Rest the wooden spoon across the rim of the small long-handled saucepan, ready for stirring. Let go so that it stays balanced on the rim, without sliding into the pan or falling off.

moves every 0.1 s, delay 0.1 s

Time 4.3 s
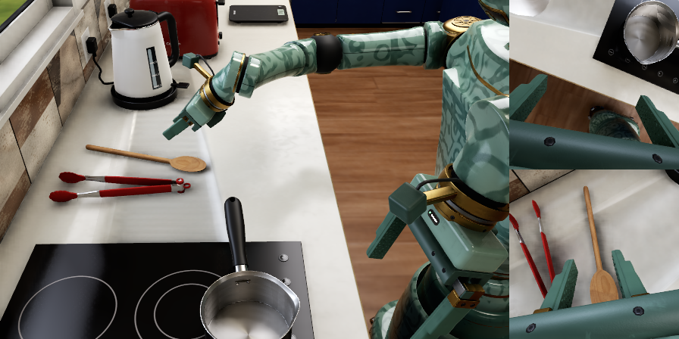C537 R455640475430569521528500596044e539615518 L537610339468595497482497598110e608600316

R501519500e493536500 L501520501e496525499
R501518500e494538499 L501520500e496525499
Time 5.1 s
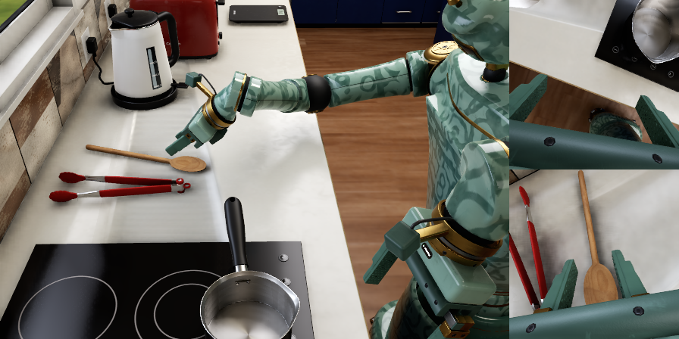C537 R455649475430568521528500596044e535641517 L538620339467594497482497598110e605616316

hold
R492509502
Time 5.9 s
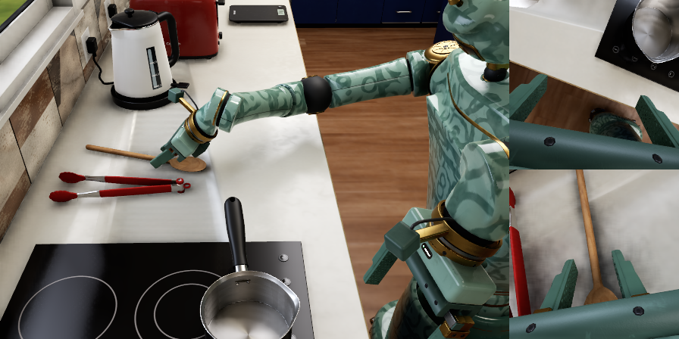C537 R445660477430568521528500596044e535640514 L538621339467594497482497598110e605616316

hold
R500500500
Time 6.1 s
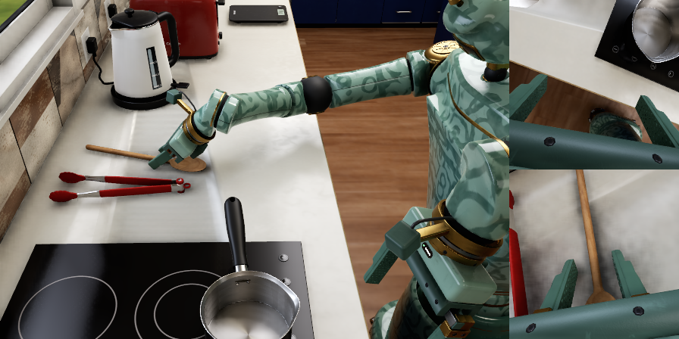C537 R444660478430568521528500596044e535640514 L538621339467594497482497598110e605616316

R500500500500500500460
R500500500500500500460
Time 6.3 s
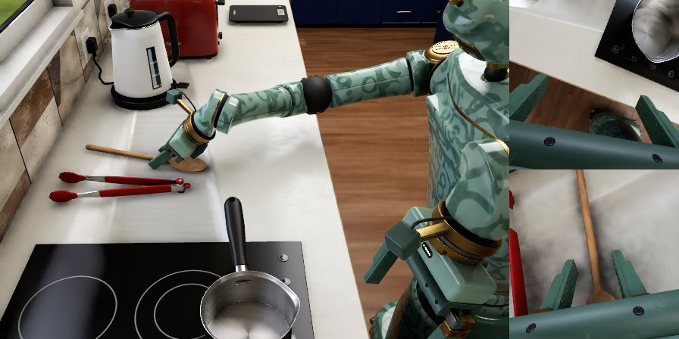C537 R444660478430568520528500596043e535640514 L538621339467594497482497598110e605616316

R500500501500500500470
hold
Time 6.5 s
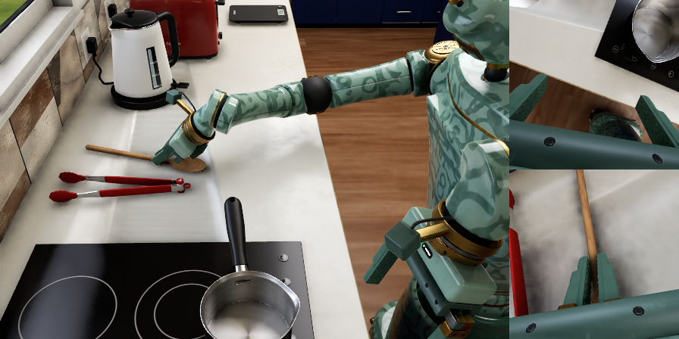C537 R444660477430568521528500596009e535640514 L538621339467594497482497598110e605616316

R501494500
R501483500
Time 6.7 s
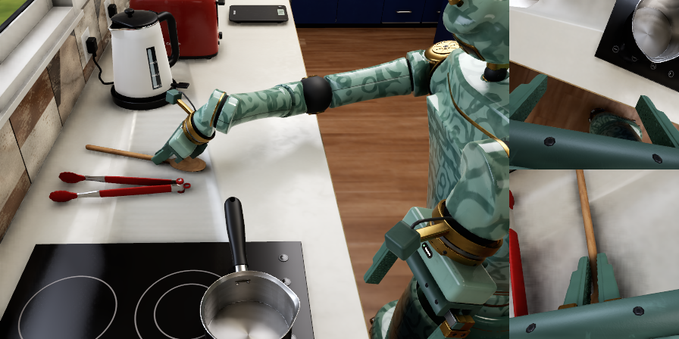C537 R444660478430568520528500596009e535640514 L538621339467594497482497598110e605616316

R500472500
R500465500
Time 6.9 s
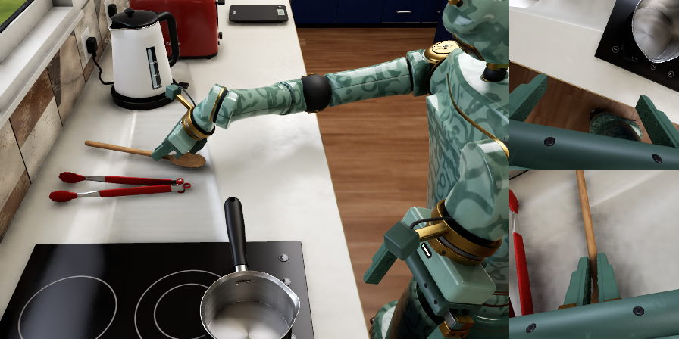C537 R444656478430568520528500596009e534639514 L538621339467594497482497598110e605616316

R501470500
R501485500
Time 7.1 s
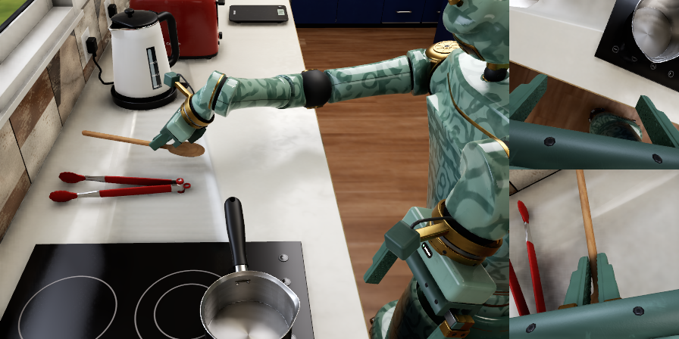C537 R444649478430568520528500596009e534635513 L538621339467594497482497598110e605616316

hold
hold
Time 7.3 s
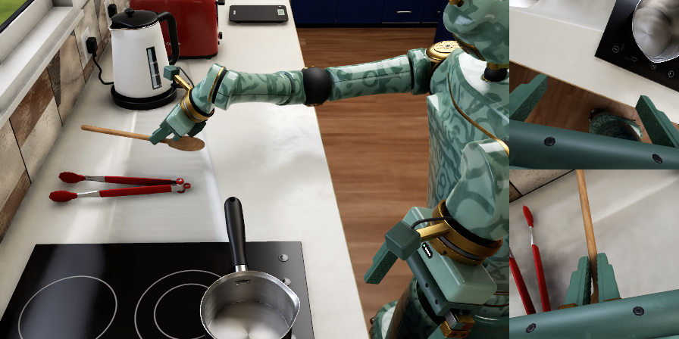C537 R444647478430568520528500596009e534633512 L538621339467594497482497598110e605616316

hold
R504493495499498500500
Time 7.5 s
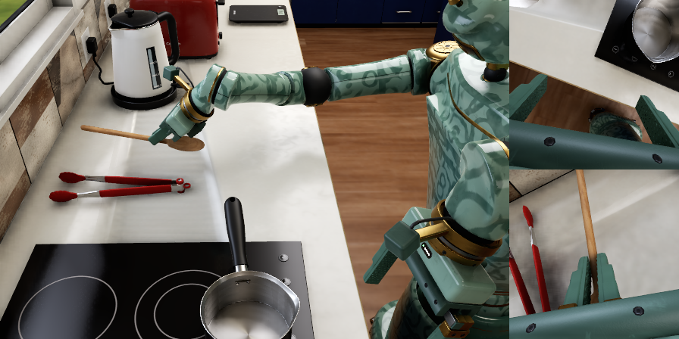C537 R444647478430568520528500596009e534634512 L538621339467594497482497598110e605616316

R507486487499495499500
R513478475497490499500e499491498
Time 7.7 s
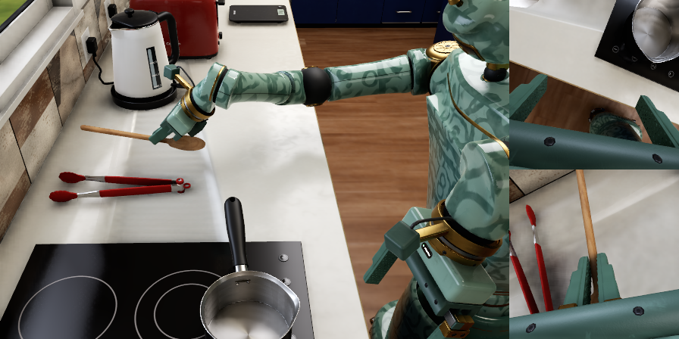C537 R445645476430569518526501597009e533633512 L538621339467594497482497598110e605616316

R519474465496487499500e499490497
R523473459496485499500
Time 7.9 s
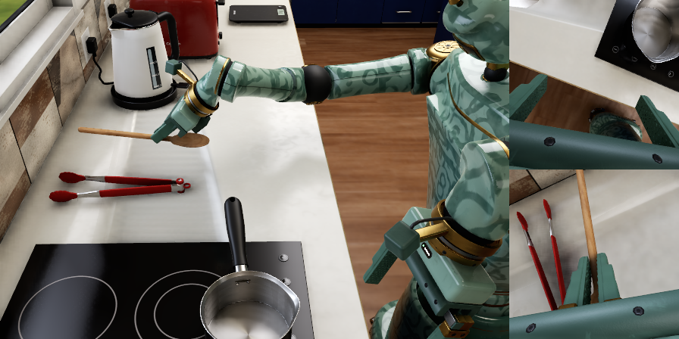C537 R448640470429569511518503598009e533632512 L538621339467594497482497598110e605616316

R525477455496485498500
R525480454496485498500
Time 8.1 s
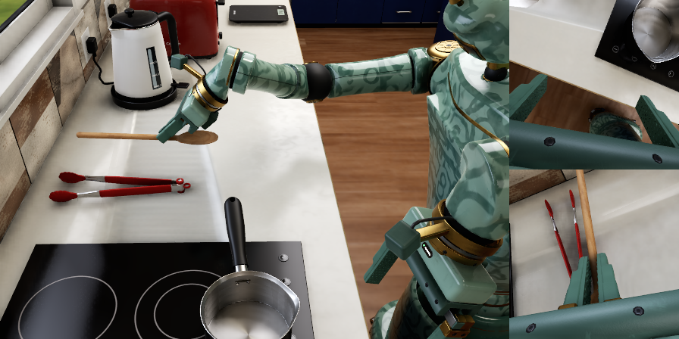C537 R453635461429570501507505600009e533630510 L538621339467594497482497598110e605616316

R526482453495485499500
R527485453495484499500
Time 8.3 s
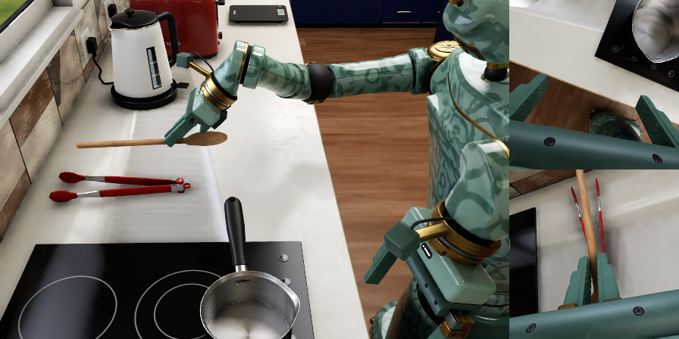C537 R458631451430571492496508600009e533629507 L538621339467594497482497598110e605616316

R528488452495484498500
R528490451495485498500
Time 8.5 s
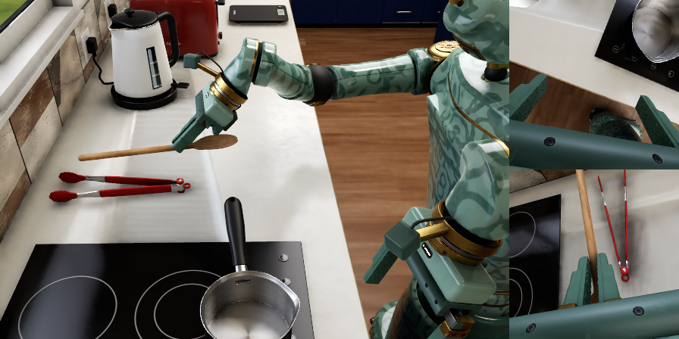C537 R463628441432571481485512598009e534628504 L538621339467594497482497598110e605616316

R528491451496485499500
R529493451496484499500
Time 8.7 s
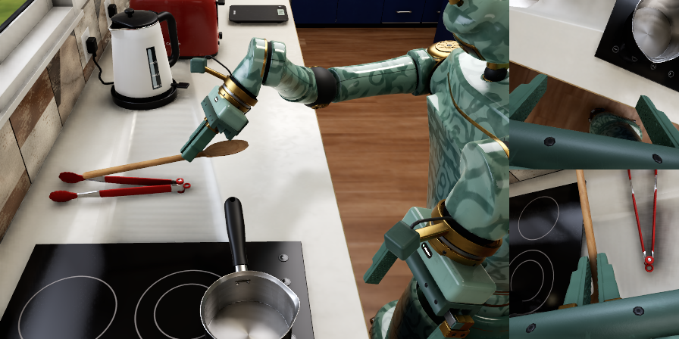C537 R469627430436571471474515595009e534627500 L538621339467594497482497598110e605616316

R529495452495484499500
R529497451495485498500
